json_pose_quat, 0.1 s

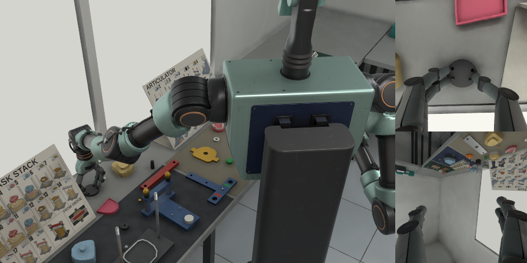R 474 -244 1134, 97 4 -25, -7 99 -12, 126, tips 0 -75 146, 12 74 147, -12 74 147. L 435 596 824, 0 0 -100, -71 70 -1, 41, tips 0 29 146, 12 -28 147, -12 -29 147. Base. Camera -869 295 2019, 80 -6 -59, -8 -100 0
{"right": {"position": [0.474, -0.244, 1.134], "rotation": [0.613, -0.065, 0.787, -0.027], "gripper": 0.126, "thumb": [0.000, -0.075, 0.146], "index": [0.012, 0.074, 0.147], "middle": [-0.012, 0.074, 0.147]}, "left": {"position": [0.435, 0.596, 0.824], "rotation": [0.001, -0.384, 0.923, -0.002], "gripper": 0.041, "thumb": [0.000, 0.029, 0.146], "index": [0.012, -0.028, 0.147], "middle": [-0.012, -0.029, 0.147]}, "base": [0.000, 0.000, 0.000]}

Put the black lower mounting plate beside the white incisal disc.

{"right": {"position": [0.475, -0.244, 1.134]}, "left": {"position": [0.433, 0.593, 0.852], "gripper": 0.026, "thumb": [0.000, 0.007, 0.139], "index": [0.012, -0.013, 0.143], "middle": [-0.012, -0.013, 0.143]}}
